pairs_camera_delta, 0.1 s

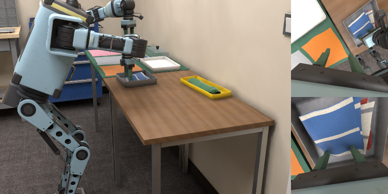R -103 -118 2033, 1 94 33, 35 31 -88, 65. L -102 -367 2137, 4 96 27, -46 26 -85, 59. Base. Camera 1381, -1 -94 -34

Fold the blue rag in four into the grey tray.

R: position x=+0 y=+3 z=+1 rotation rx=+0.0 ry=+0.0 rz=+0.1 | L: position x=+0 y=+0 z=+0 | base forward=+0 left=+0 turn_left=+0.0
